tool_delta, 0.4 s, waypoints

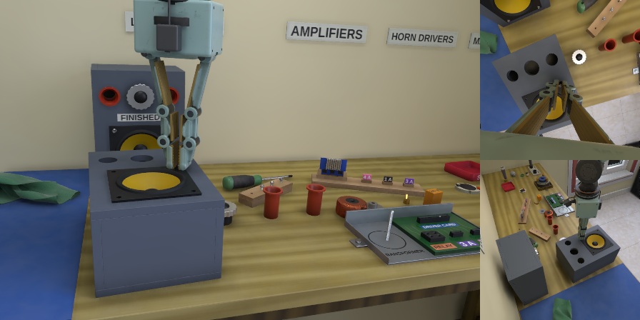R -90 210 659, 0 100 -1, 98 0 -18, 8. Camera 369, 2 31 95, 100 -5 0

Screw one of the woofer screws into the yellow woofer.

R500500500501501502506
